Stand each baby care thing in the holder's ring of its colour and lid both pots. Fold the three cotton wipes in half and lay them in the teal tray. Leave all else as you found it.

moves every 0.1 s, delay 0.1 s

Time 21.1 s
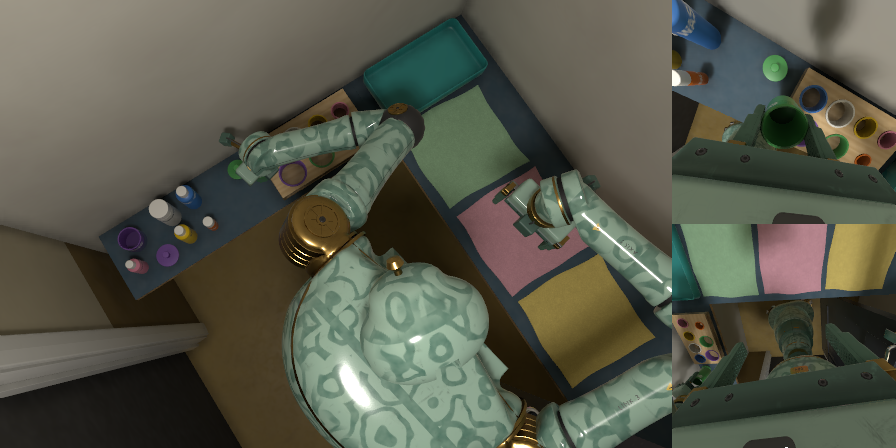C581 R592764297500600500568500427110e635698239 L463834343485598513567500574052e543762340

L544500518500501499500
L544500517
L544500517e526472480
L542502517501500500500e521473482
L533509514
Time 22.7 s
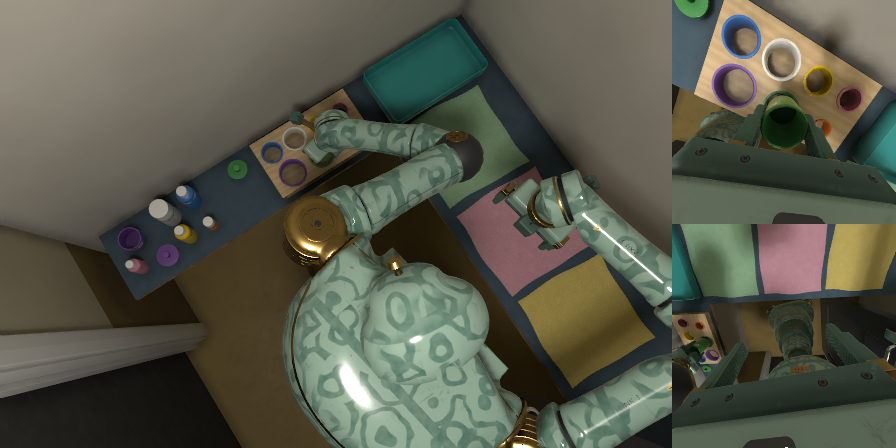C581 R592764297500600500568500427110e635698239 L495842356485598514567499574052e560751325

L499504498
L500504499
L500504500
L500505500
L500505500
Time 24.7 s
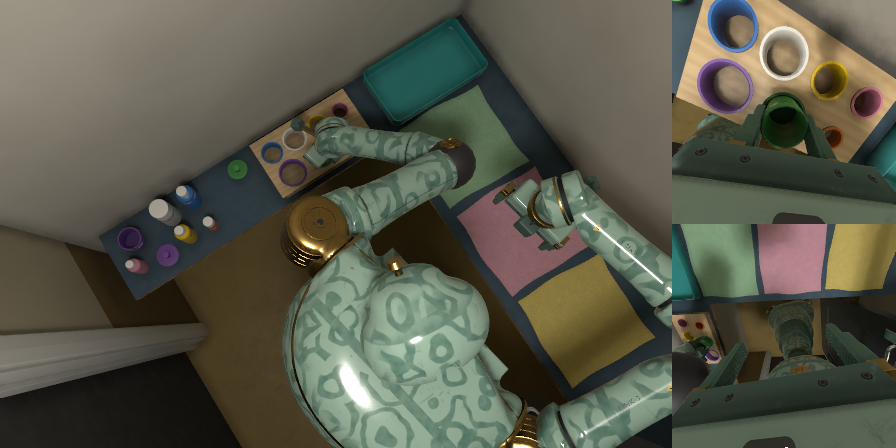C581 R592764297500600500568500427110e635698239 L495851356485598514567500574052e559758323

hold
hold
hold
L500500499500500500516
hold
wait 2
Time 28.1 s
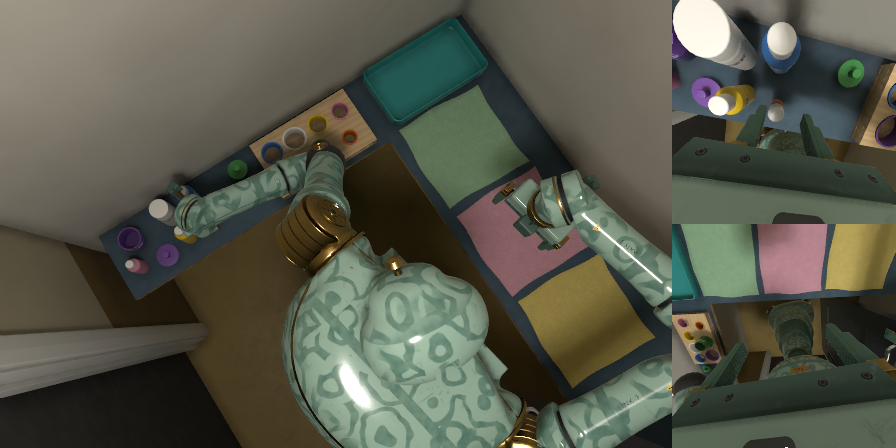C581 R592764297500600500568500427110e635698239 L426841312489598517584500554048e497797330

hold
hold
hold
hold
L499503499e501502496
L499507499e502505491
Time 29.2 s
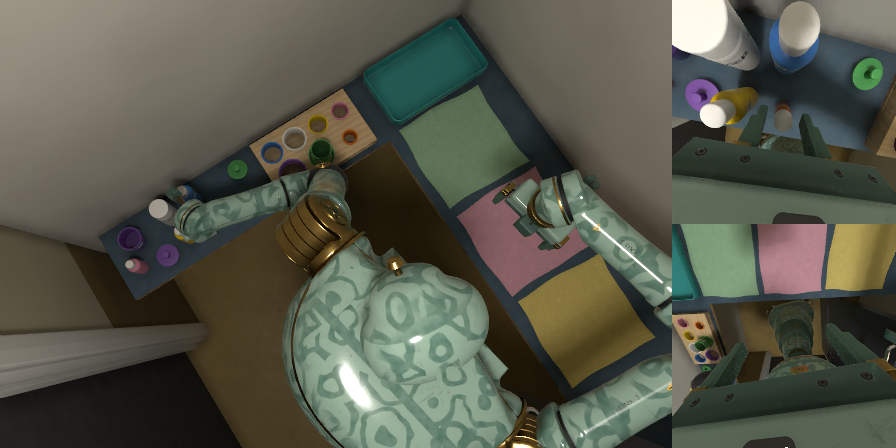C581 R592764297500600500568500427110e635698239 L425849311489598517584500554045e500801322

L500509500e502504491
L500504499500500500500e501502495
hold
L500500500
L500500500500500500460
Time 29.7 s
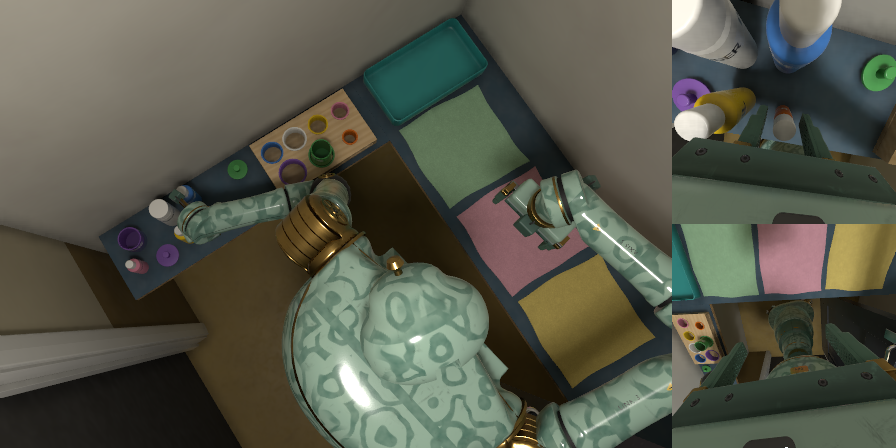C581 R592764297500600500568500427110e635698239 L425854311489598517584500554045e501803318

L500500500500500500460
L500499500500500500467
hold
hold
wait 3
L500495499e500502495
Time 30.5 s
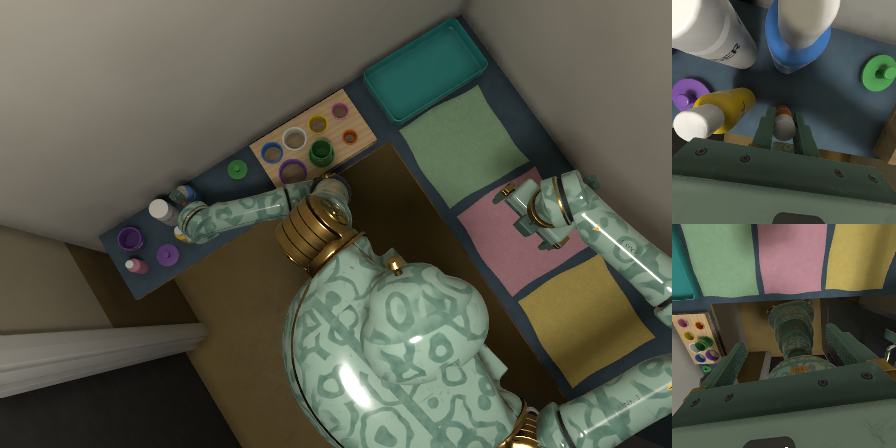C581 R592764297500600500568500427110e635698239 L425854311489598517584500554024e501803318

L500489499e501504490
L500481499e499504490
L500472500e497504491
L500462500e493505487
L502457501e490507481
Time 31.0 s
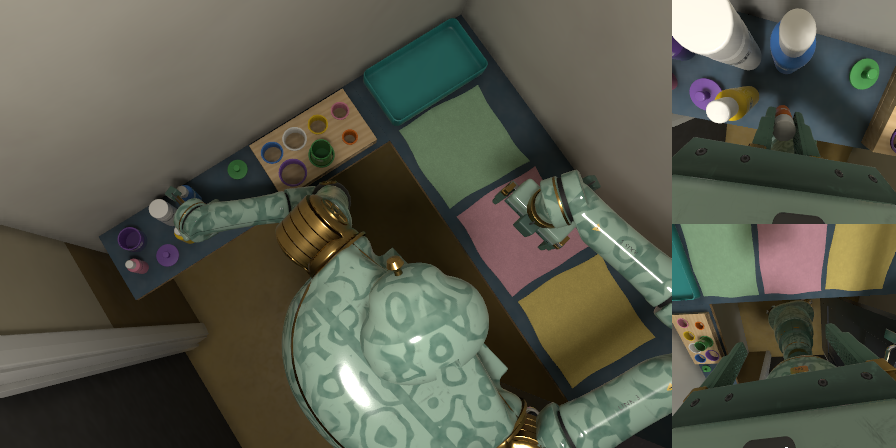C581 R592764297500600500568500427110e635698239 L425842311488598517584501554024e501805313

L511458506e495508478
L520464513e502507475
L530477519e516502486
L537490523501500499500e532495503
L540497526e542489512
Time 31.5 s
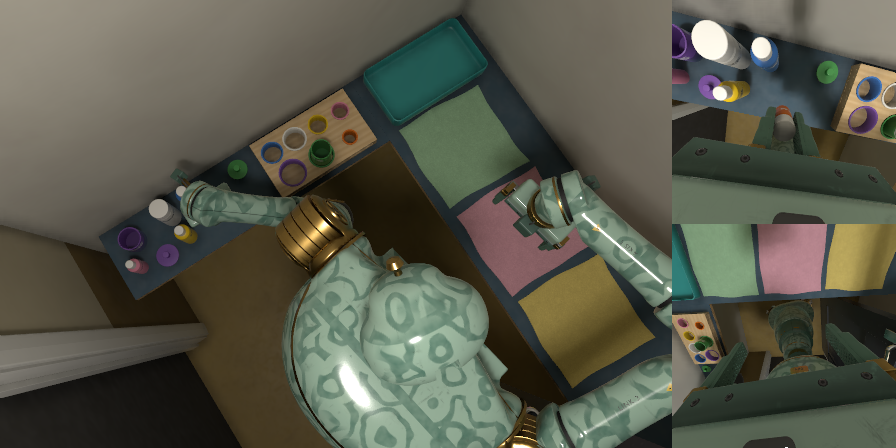C581 R592764296500600500568500427110e635698239 L435826317488598517584501554024e503808305

L541499526e545485511
L540500525e545483507
L540500525e545482502
L540500526e543481498
L540500526e540480494
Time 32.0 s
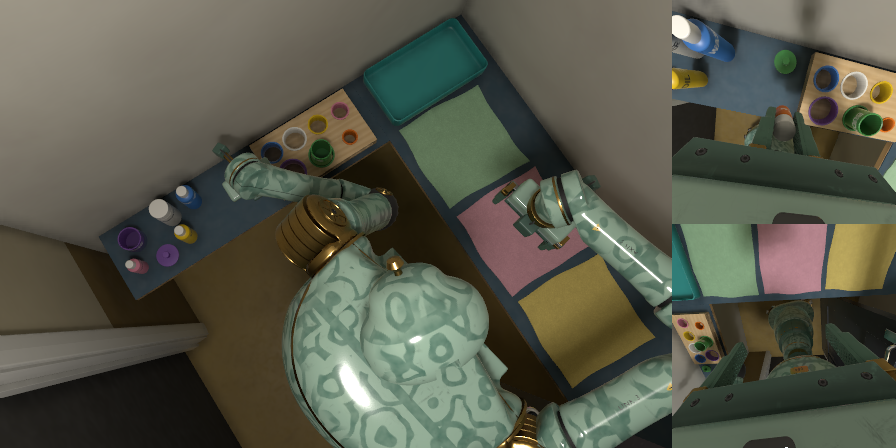C581 R592764297500600500568500427110e635698239 L459826333489598517584500554024e531797309

L539499525
L540499525
L539500524e537469496
L538500524e543450513
L537500524e546428529
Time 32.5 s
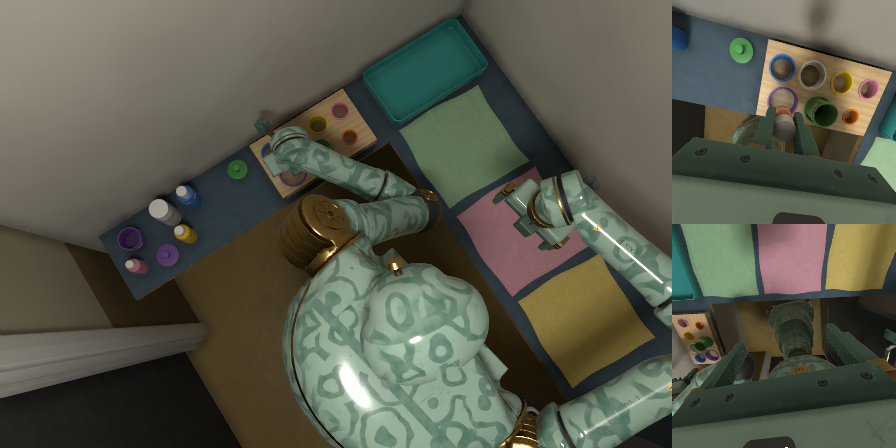C581 R592763297500600500568500427110e635698239 L481826346489598517584499554024e552781308

L537500524e539420530
L538499523e527425521
L540498524e518432513
L540499525500500500500e510444508
L540500525e505454505
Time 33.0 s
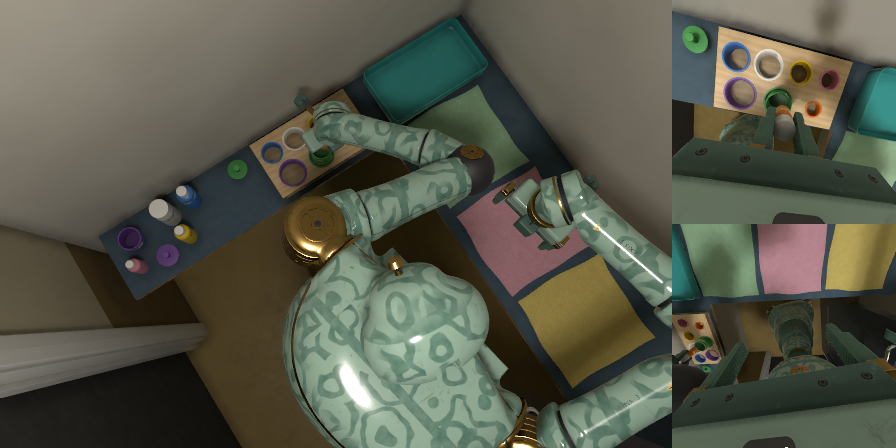C581 R592764297500600500568500427110e635698239 L502826360489598518584500554024e565743318

L534510521e499468509
L527523517e495485513
L517530511e495505510
L506530504
L500524500
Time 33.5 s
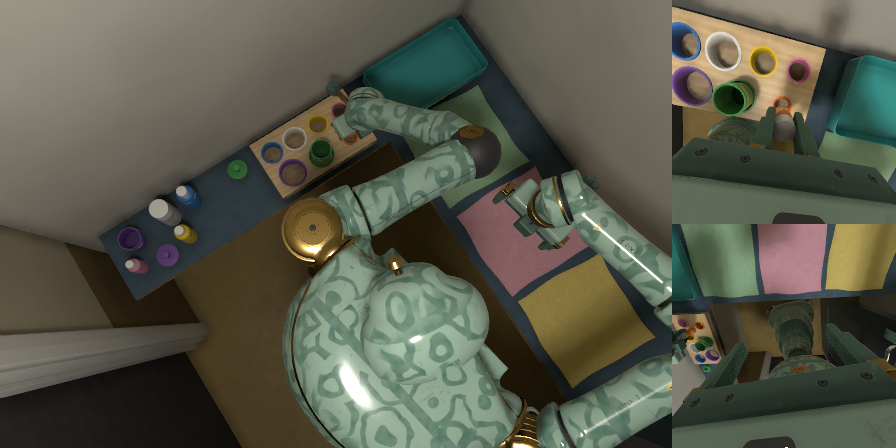C581 R592764297500600500568500427110e635698239 L514838368489598517584500554024e564739323

L499516499
L499508499
L499503499
hold
hold
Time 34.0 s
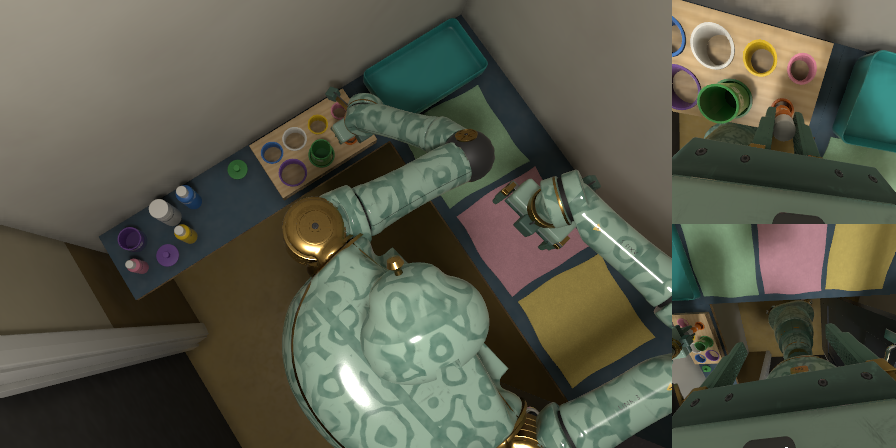C581 R592764297500600500568500427110e635698239 L514843368489598517584500554024e563743323

hold
L501502499
L502504499
L501504499
L500504499
L499505499
L499505499
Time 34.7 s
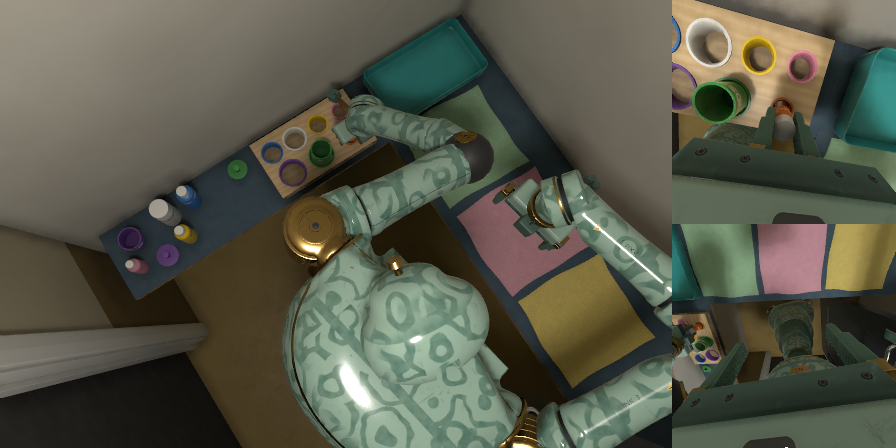C581 R592764297500600500568500427110e635698239 L514845367489598517584500554024e563745323

L500504500
L500504500
L500505500
L501506499
L500497499
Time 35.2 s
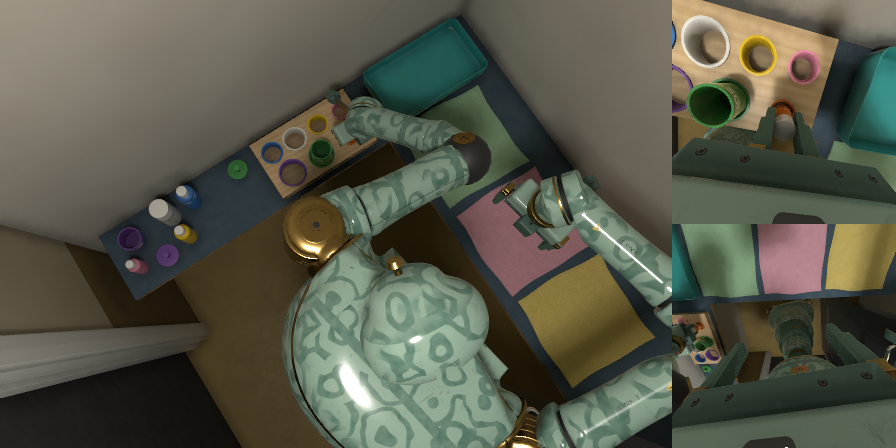C581 R592764297500600500568500427110e635698239 L514848368489598518584500554024e563747323

L500494499
hold
hold
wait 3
L500501500
L499502500
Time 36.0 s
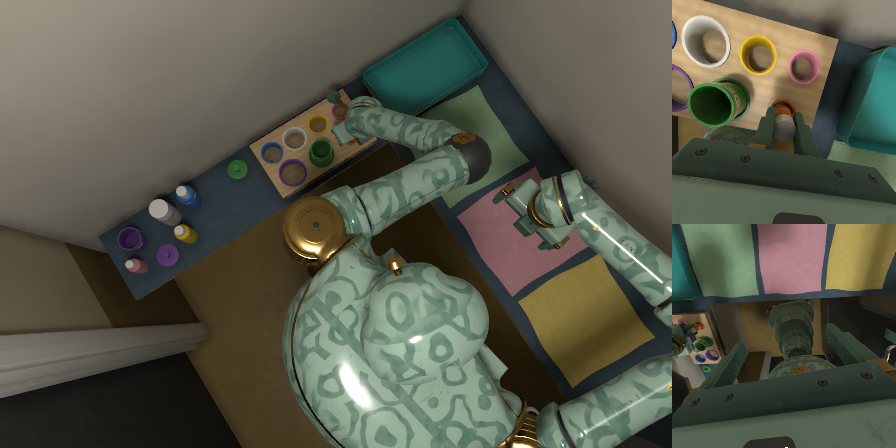C581 R592764297500600500568500427110e635698239 L514847368489598518584500554024e563746323

L499503500
L500504500
L500504499
L499504499
L500504500
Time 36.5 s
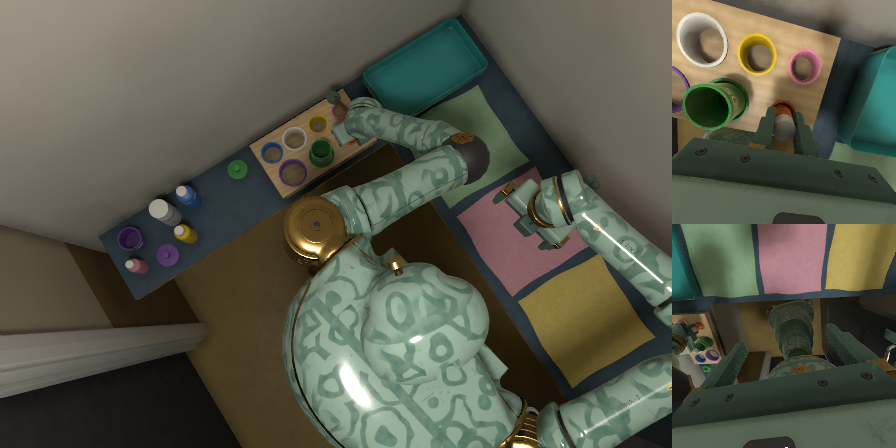C581 R592764297500600500568500427110e635698239 L514849368489598517584500554024e562748323

L500504500
L500504500
L499504499
L499504499
L500504500
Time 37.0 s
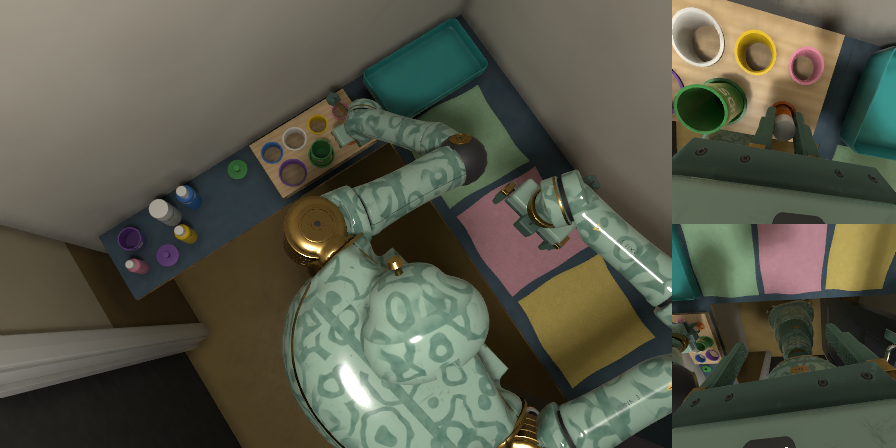C581 R592764297500600500568500427110e635698239 L514851368489598517584500554024e562750323

L500504500
L500504500
L500500500
hold
hold
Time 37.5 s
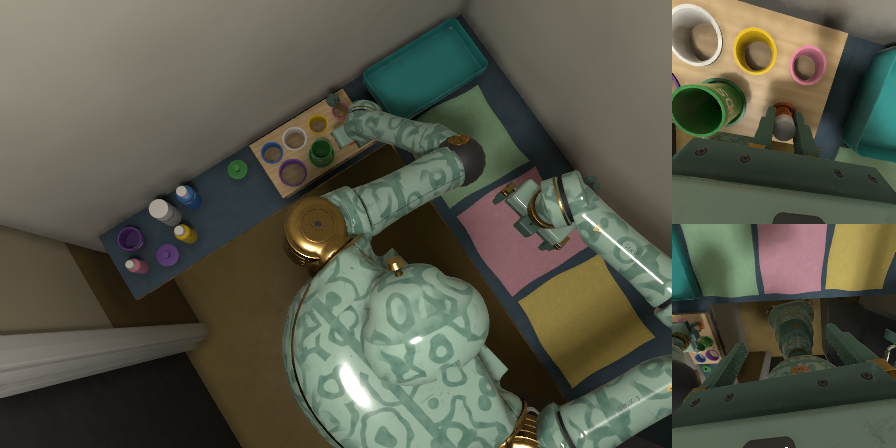C581 R592764297500600500568500427110e635698239 L514852368489598517584500554024e561751323

hold
hold
hold
L500500500500500500518
hold
hold
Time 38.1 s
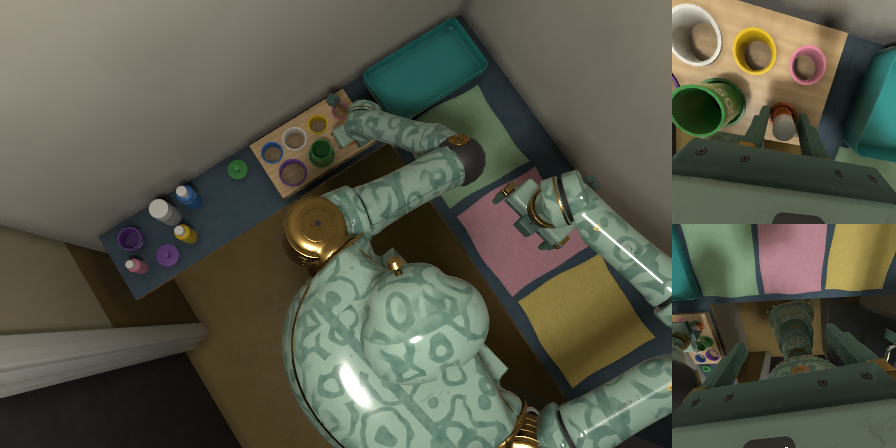C581 R592764297500600500568500427110e635698239 L514853368489598517584500554042e561751323

L499499499
hold
hold
L500495500
L500488500
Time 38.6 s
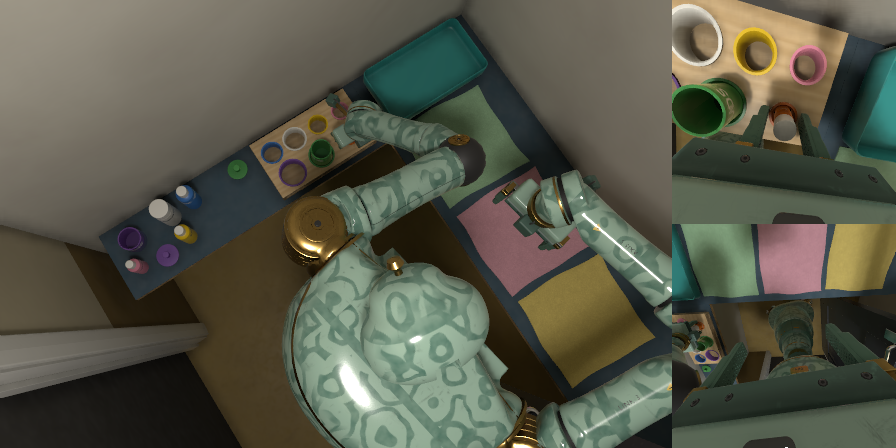C581 R592764297500600500568500427110e635698239 L514852368489598517584500554042e562751323

L501479500
L499471499
L493466496
L484467491500500500503
L472478483
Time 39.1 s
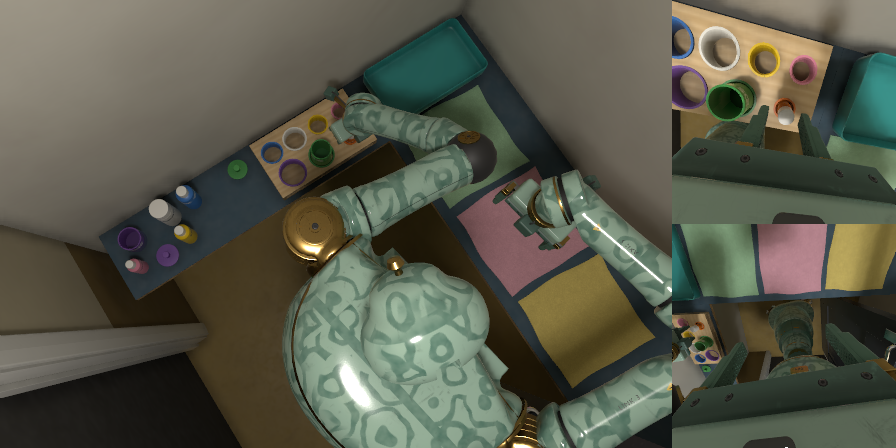C581 R592764297500600500568500427110e635698239 L511836366489598518584499554045e564740322

L462491477e494505511
L458498475
L456499473
L457498474
L457497473499500501504
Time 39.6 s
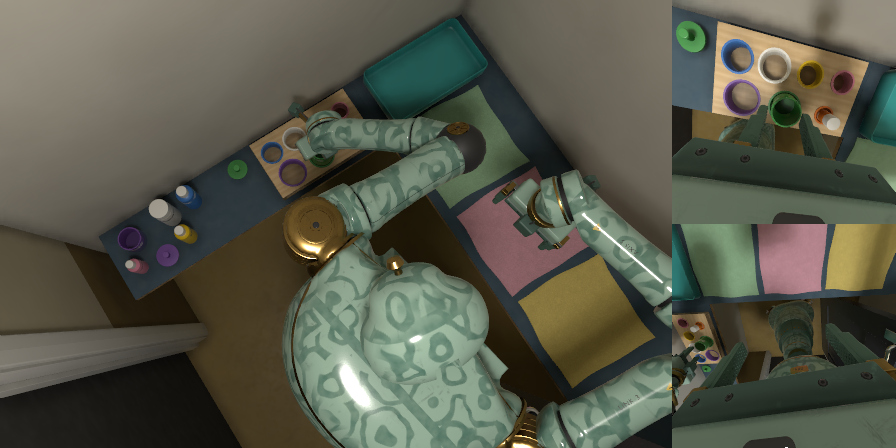C581 R592764297500600500568500427110e635698239 L489834353489598518584499554045e558748329

L457498474
L457498474
L457498474e464526525
L457498473500500500503
L457498473
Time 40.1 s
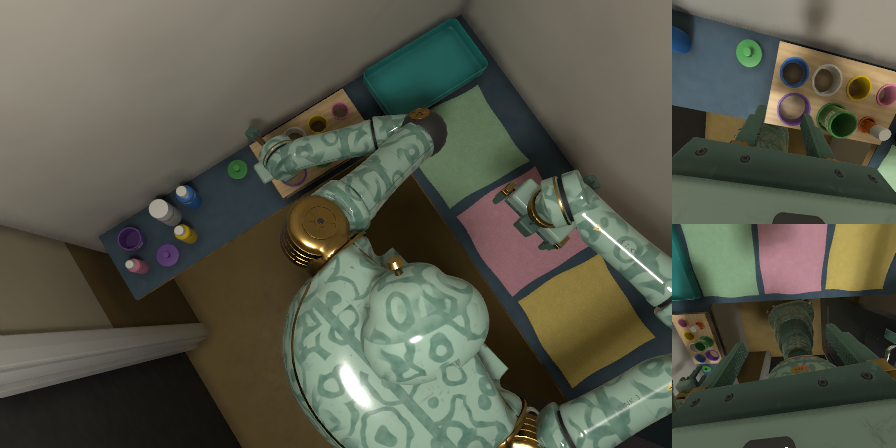C581 R592764297500600500568500427110e635698239 L466833338489598518584500554052e541763341

L458498474
L458497474
L457497474500500500504
L457498474
L458498474
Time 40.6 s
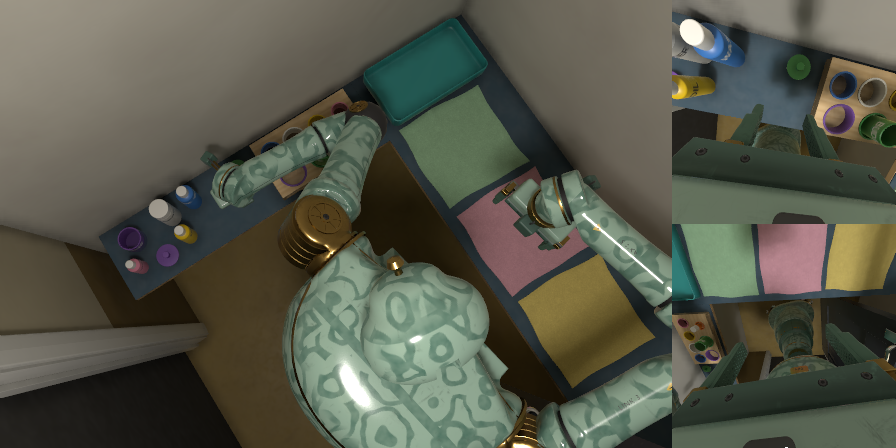C581 R592764297500600500568500427110e635698239 L443832324489598518584500554056e512776349

L458498474
L458498474
L458500474e448511490
L460502476499500500503e466536464
L466503479e482553442
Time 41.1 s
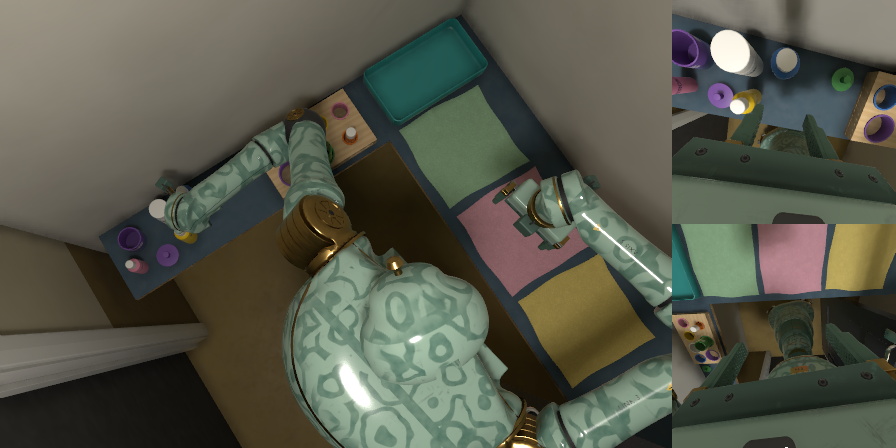C581 R592764297500600500568500427110e635698239 L420832311489598518584500554059e485786342

L472503480e487546439
L480503485e490528455
L488503490e493514472
L495502496e498507487
L499500499
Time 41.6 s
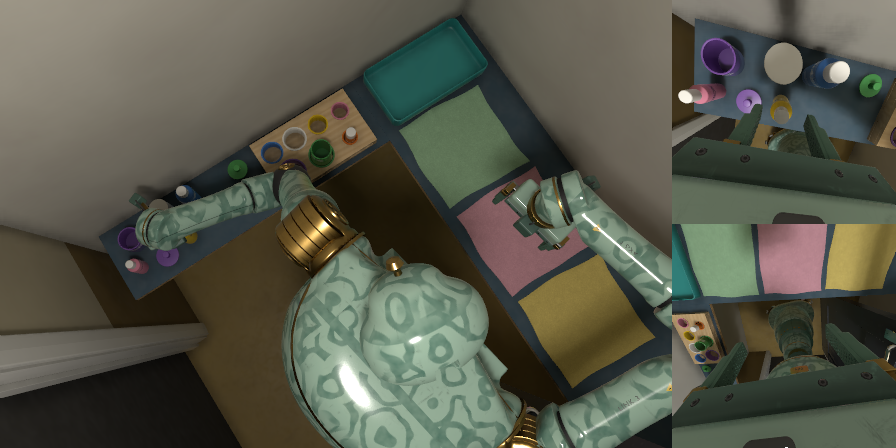C581 R592764297500600500568500427110e635698239 L410833304489598517584500554059e480800321

hold
hold
L500503499
L500507499e503503495
L500512500e506505490
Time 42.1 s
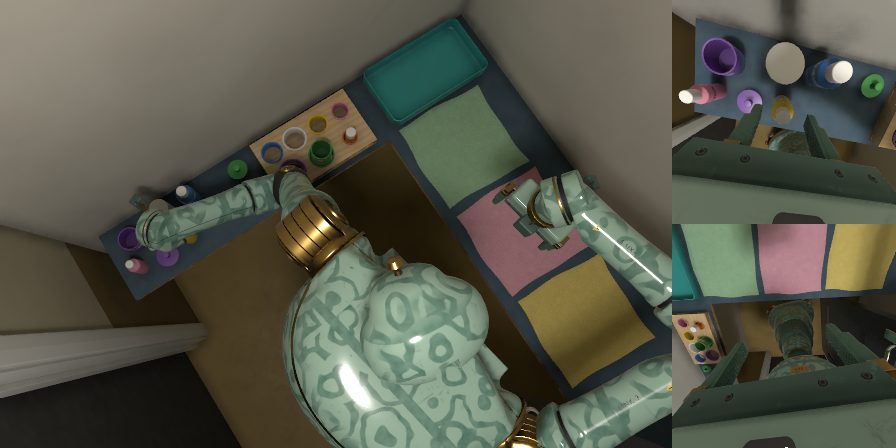C581 R592764297500600500568500427110e635698239 L410835304489598517584500554059e480801320

L500517500e507507488
L500523500501500500500e508507488
L500527500e509507487
L500525500e508505489
L500520500e506504491
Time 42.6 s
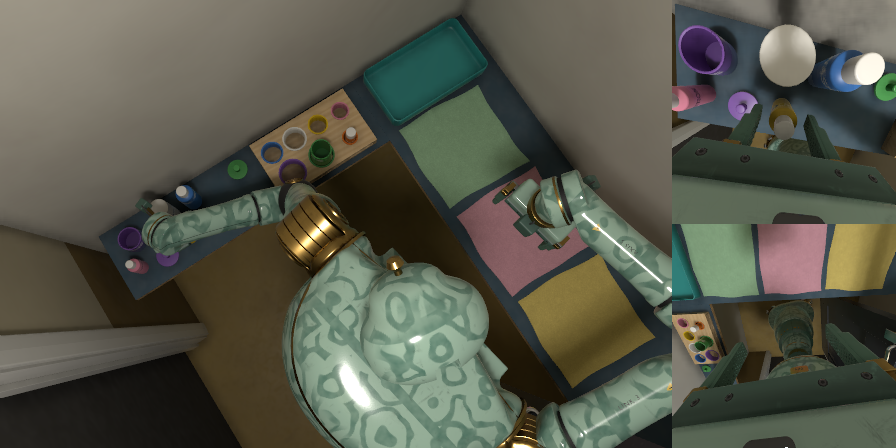C581 R592764297500600500568500427110e635698239 L410847304489598518584499554059e484804314

L500514499e505503494
L500508499e503502497
L500504500e502501499
hold
hold
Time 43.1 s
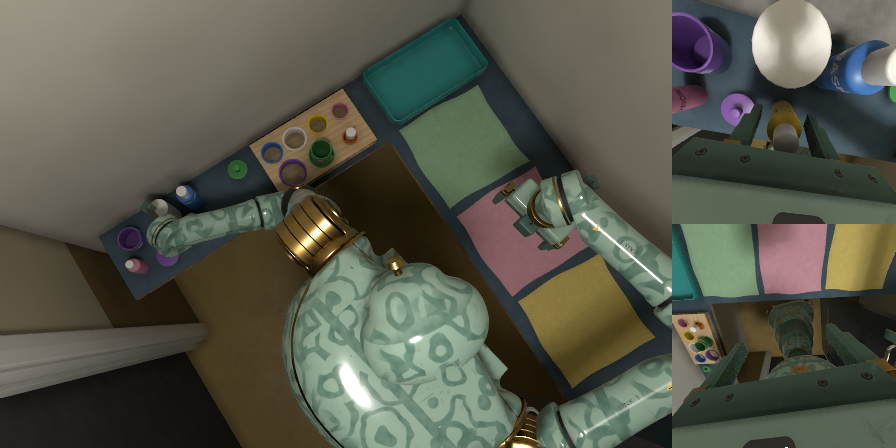C581 R592764297500600500568500427110e635698239 L410851304489598518584500554059e486805312

L500499500500500500460
L500500500500500500460
L500500500500500500460
L500500500500500500490
L500500500500500500490
L500500500500500500490
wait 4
L500495499e501502495
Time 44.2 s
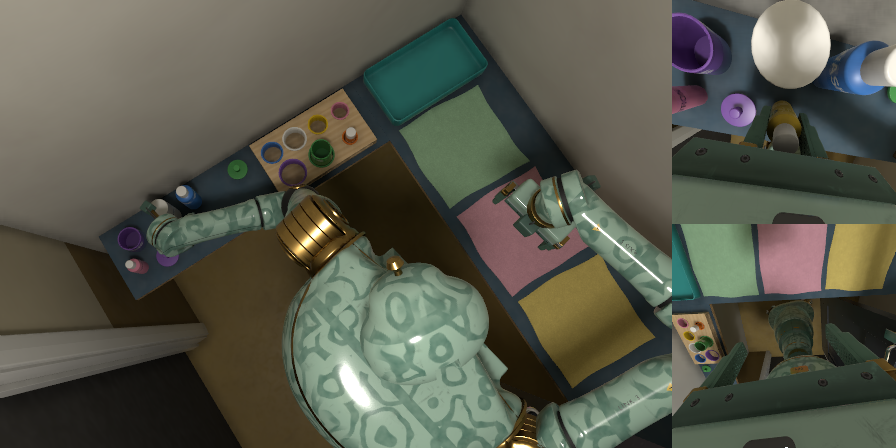C581 R592764297500600500568500427110e635698239 L410851304489598518584500554037e486805312

L500489500e501504488
L500480500e500507476
L501472500e499508466
L507465505e499507466
L515463511e502505471
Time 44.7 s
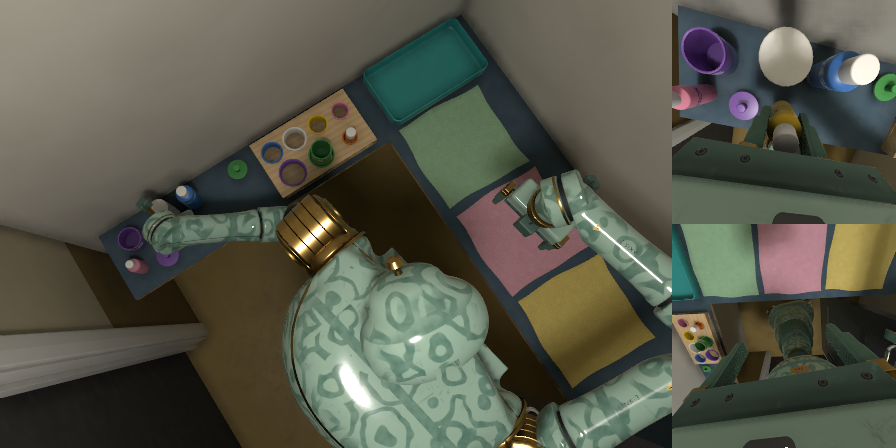C581 R592764297500600500568500427110e635698239 L411841304489598517584500554037e486808303

L525473519e512504484
L533485526e523502498
L535494531e529500510
L534498534e532497520
L531500537e533493529
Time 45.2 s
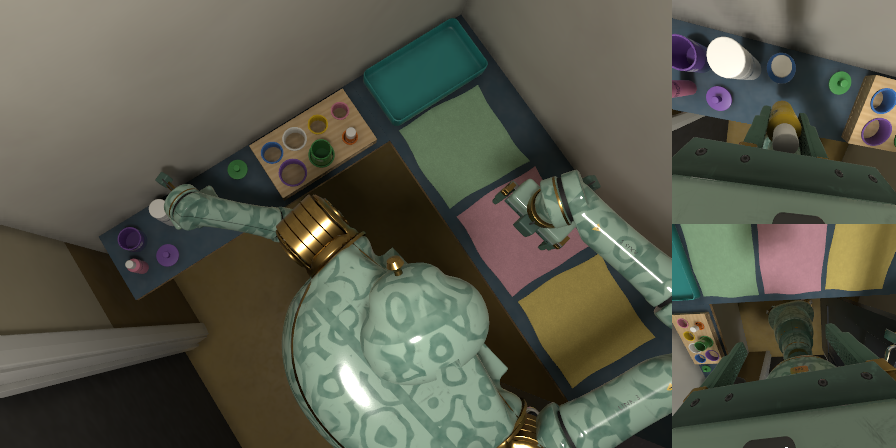C581 R592764297500600500568500427110e635698239 L426831317488598518584500554037e495809298

L527500539e531490530
L525499540e527489526
L524499540e526488522
L526499539e527488517
L530499537e529487512
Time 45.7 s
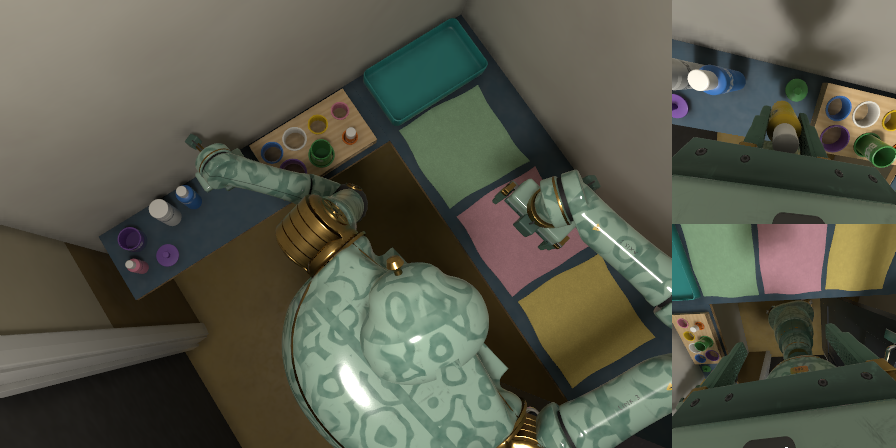C581 R592764297500600500568500427110e635698239 L442831341489598517584500554037e513803314

L535499533e532487507
L537499529e532487502
L539500526e532487498
L540500525e531487496
L541499525
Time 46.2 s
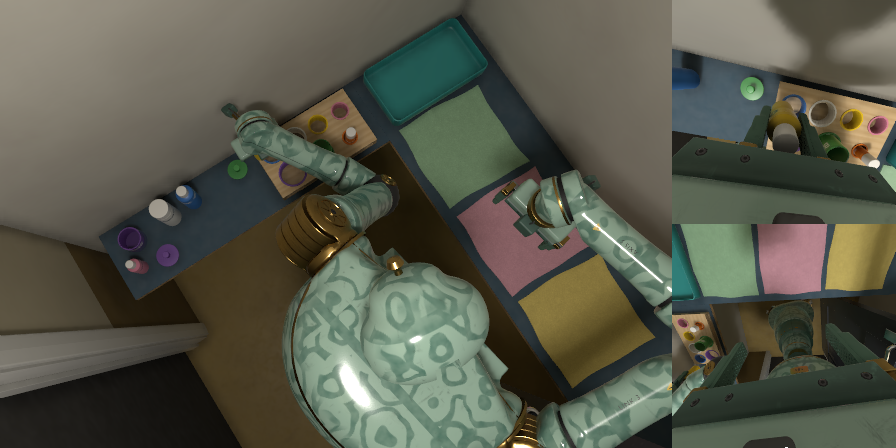C581 R592764297500600500568500427110e635698239 L462832357489598517584500554037e530795315

L541499525
L540500525e518492490
L540500525e515494490
L540501525
L538502523
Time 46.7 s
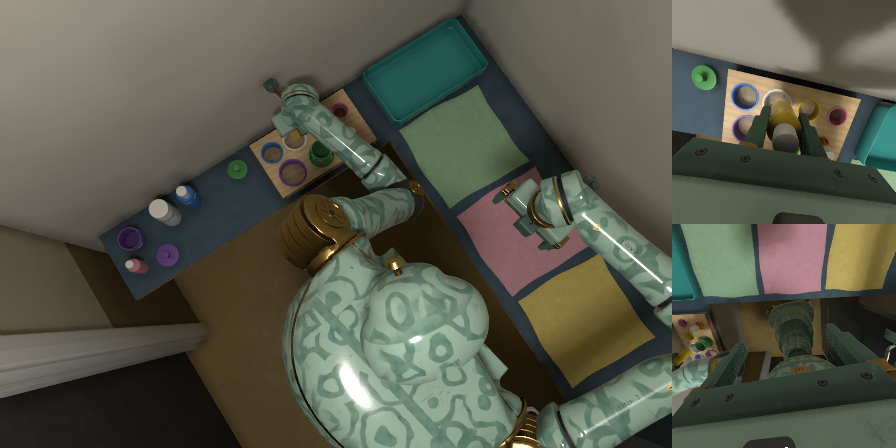C581 R592764297500600500568500427110e635698239 L484832371489598517584500554037e541790312

L529510518
L519518511
L508518505
L501513500501500500500
L499506499
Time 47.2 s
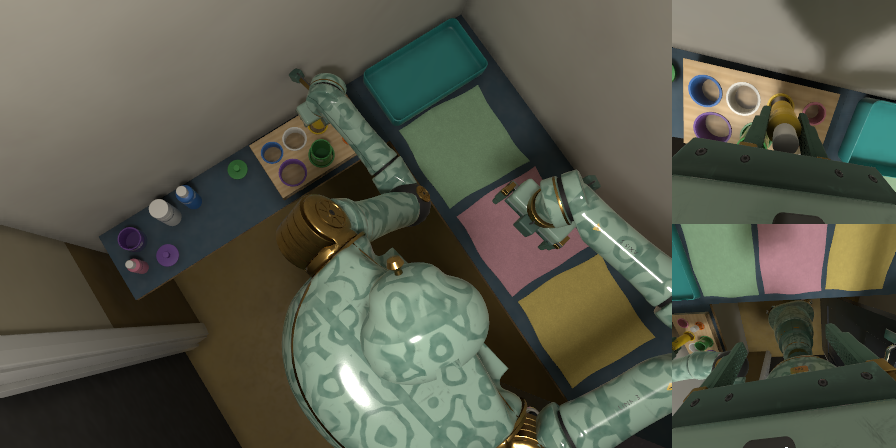C581 R592764297500600500568500427110e635698239 L493839376489598517584500554037e542790309

hold
hold
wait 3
L499499499
hold
hold
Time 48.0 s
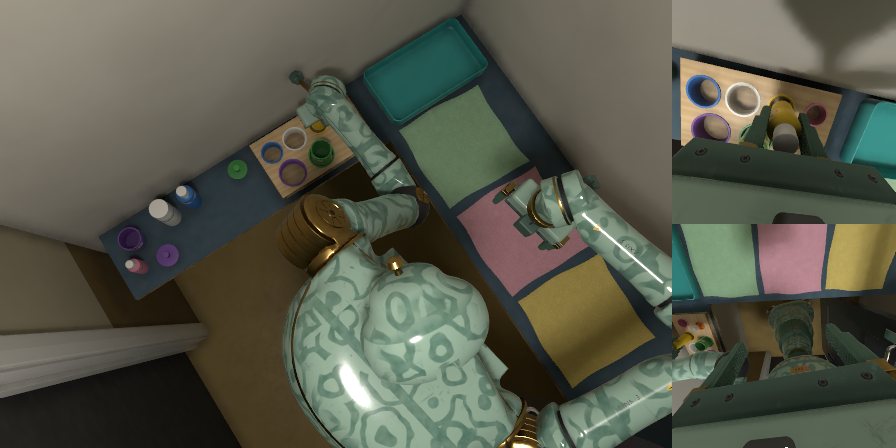C581 R592764297500600500568500427110e635698239 L493840376489598518584500554037e542790309

hold
L499500500
L499502500
L499504500
L499504500
L499504499
L500504499
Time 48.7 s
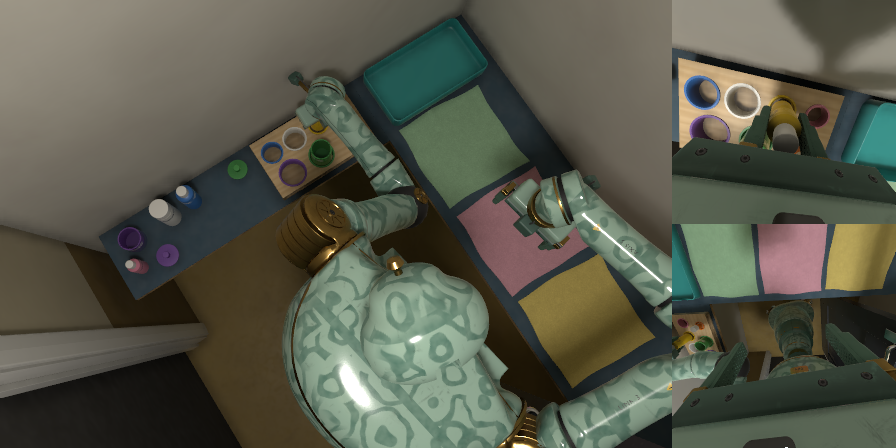C581 R592764297500600500568500427110e635698239 L493842376489598518584500554037e541791308

L500504499
L500504500
L500504500
L500504500
L500504500
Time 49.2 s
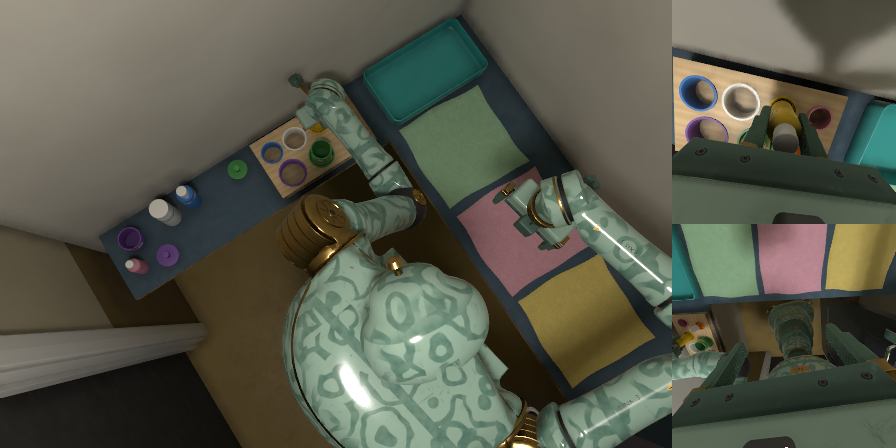C581 R592764297500600500568500427110e635698239 L493844376489598518584500554037e540792308

L500504500
L500504499
L500505499
L500505499
L500504500
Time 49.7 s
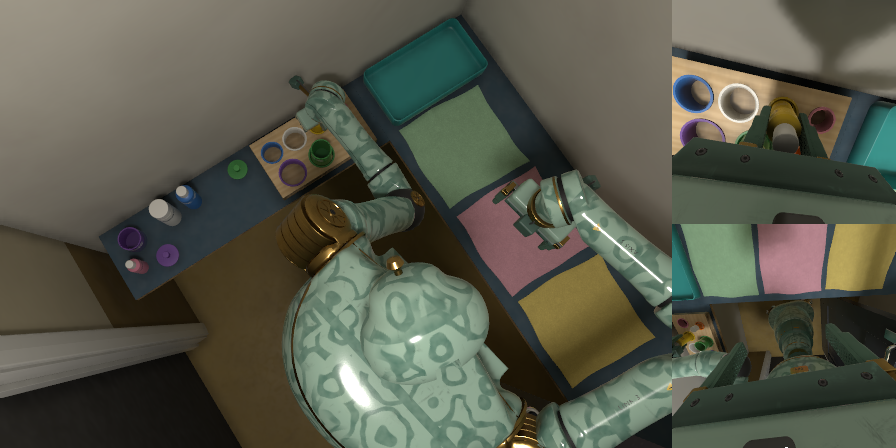C581 R592764297500600500568500427110e635698239 L493847376489598518584500554037e539793307

L499504500
L499504500
L500504500
L501504499
L500499500
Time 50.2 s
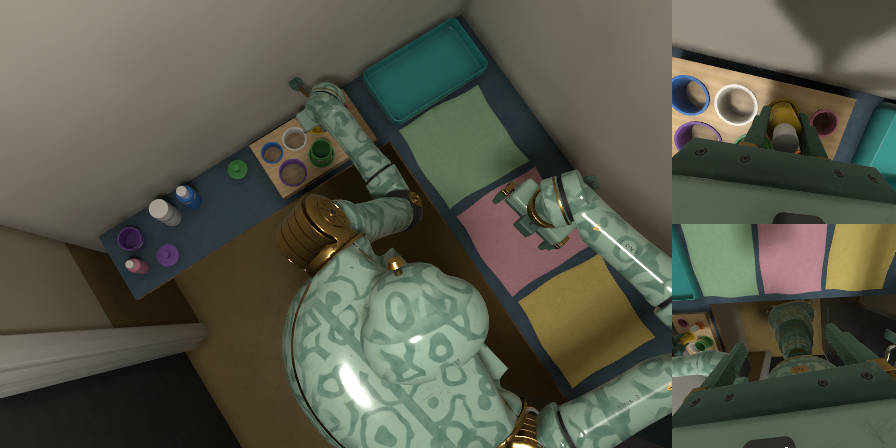C581 R592764297500600500568500427110e635698239 L492849376489598518584500554037e539793307

hold
hold
hold
hold
hold
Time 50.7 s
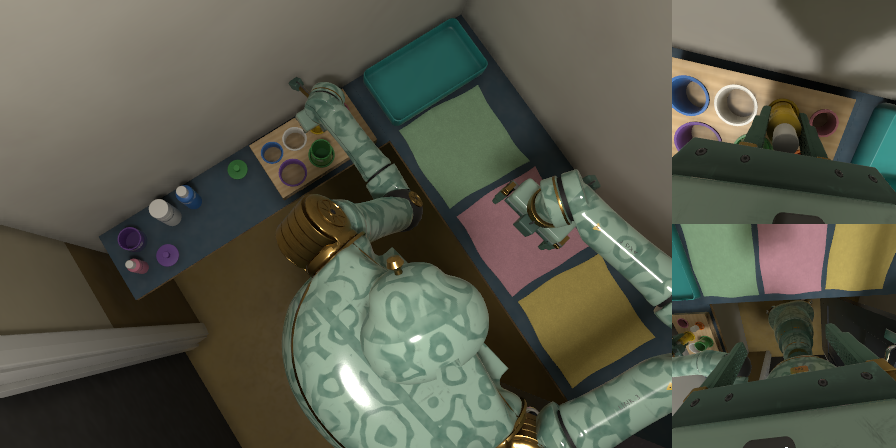C581 R592764297500600500568500427110e635698239 L492849377489598518584500554037e539793307

L500500499500500500517
hold
hold
hold
hold
hold
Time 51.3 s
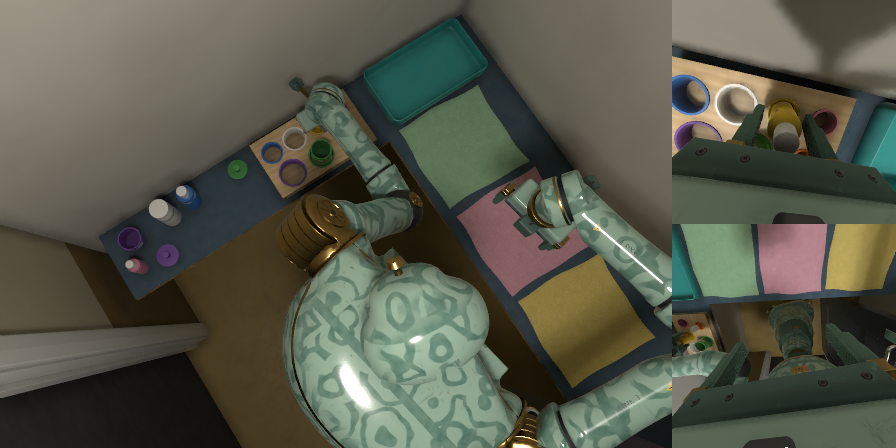C581 R592764297500600500568500427110e635698239 L492849376489598518584500554054e539793307

L500495500
L500488500
L501479500
L500472500
L497463498
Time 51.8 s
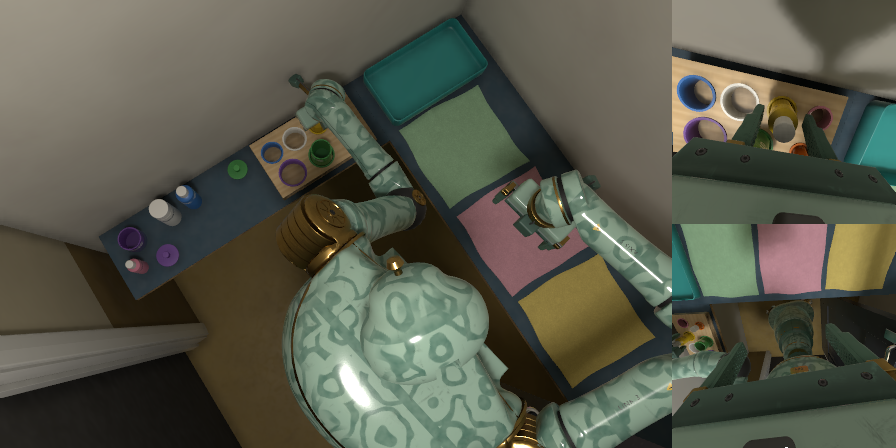C581 R592764297500600500568500427110e635698239 L493841376489598518584499554054e541791309

L493460495
L481472485
L468488475
L462497470499500500500
L462500469
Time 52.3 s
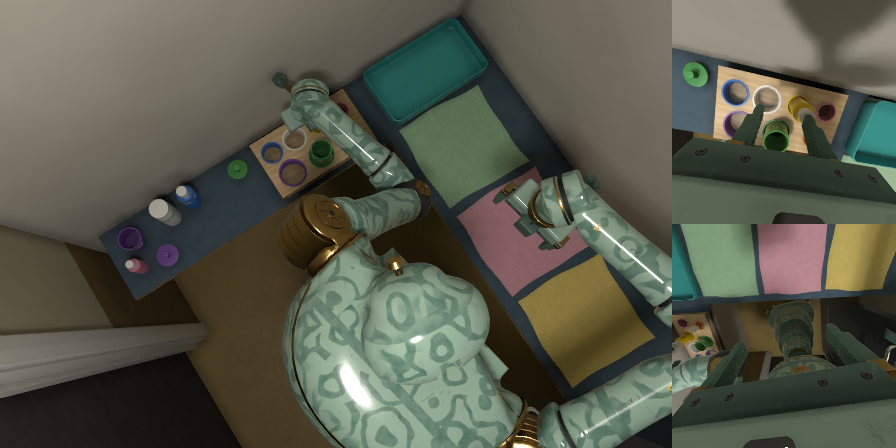C581 R592764297500600500568500427110e635698239 L481829367489598518584499554054e541790312

L462500469
L462500470
L462499470
L463499470
L463500470
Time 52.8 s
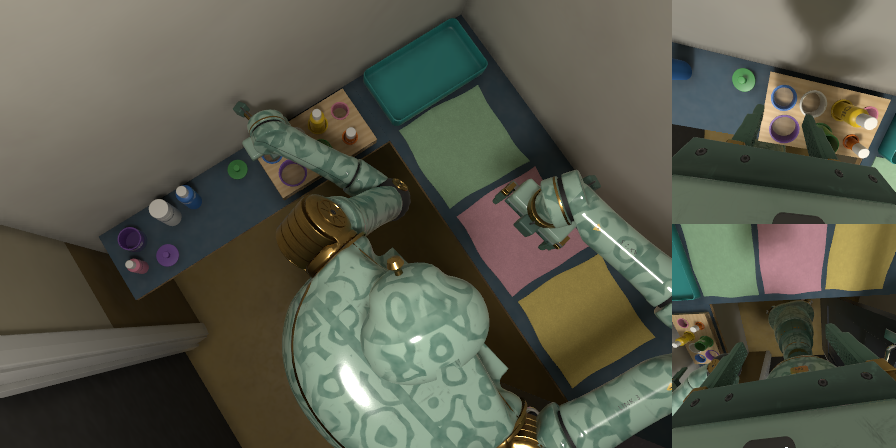C581 R592764297500600500568500427110e635698239 L461829351489598518584499554054e530796314

L462500469e469515499
L463500469e466515496
L464500469499500500500e466514495
L464501469e465513494
L463501468e463512490
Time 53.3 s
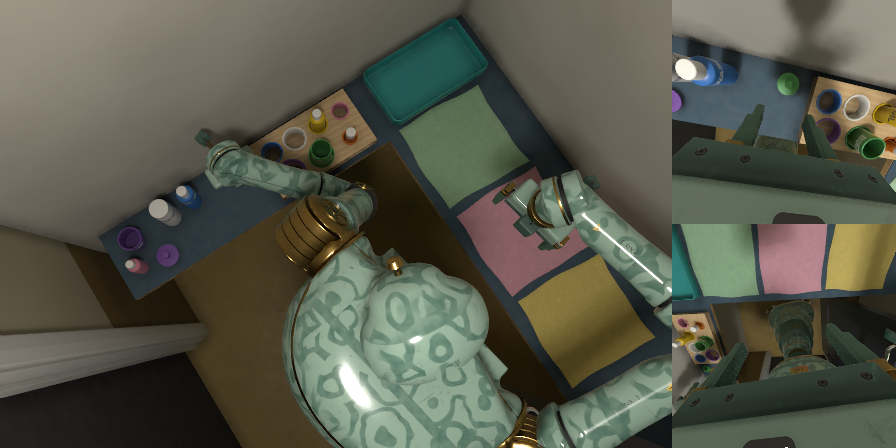C581 R592764297500600500568500427110e635698239 L441829334489598517584500554054e512804312

L464501468e463511487
L464500468e463509484
L465501469e464507482
L464501468e465504482
L464501467e466502483
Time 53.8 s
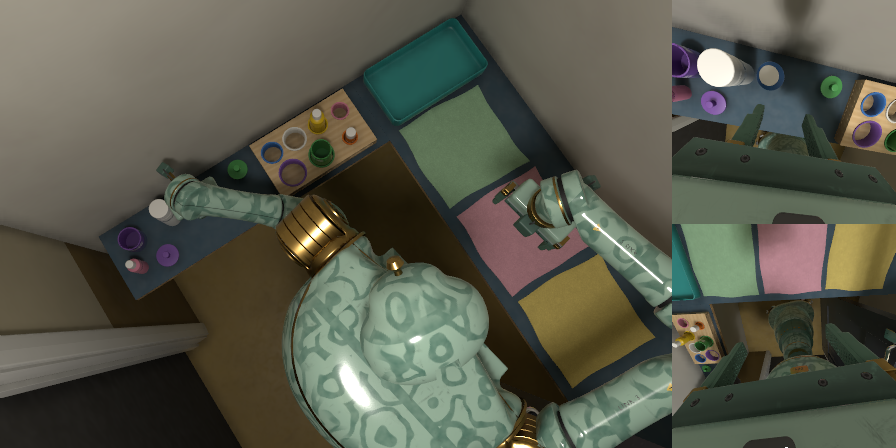C581 R592764297500600500568500427110e635698239 L421830317489598517584500554054e491808303

L464500468e467499485
L464501468e467498486
L465501468
L465503469e469494486
L463504470e469492479
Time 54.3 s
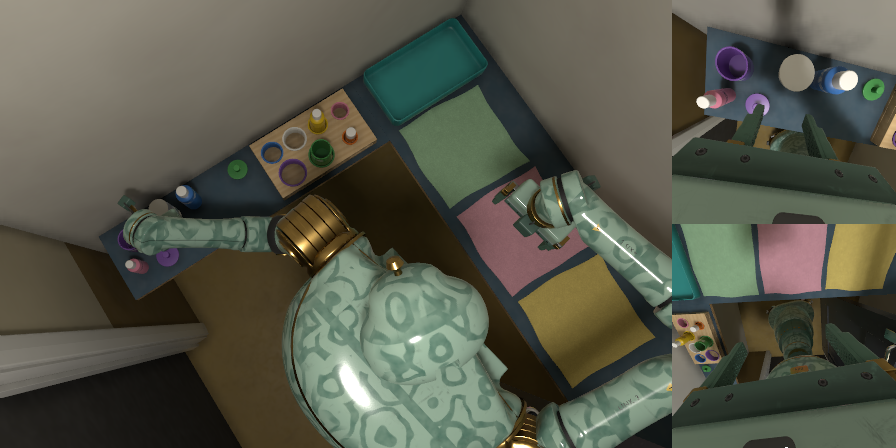C581 R592764297500600500568500427110e635698239 L402831299489598518584499554054e473807294

L462506471e470491475
L463508473e471490481
L467509478e475489492
L474508483e480490495
L482506488e487493493
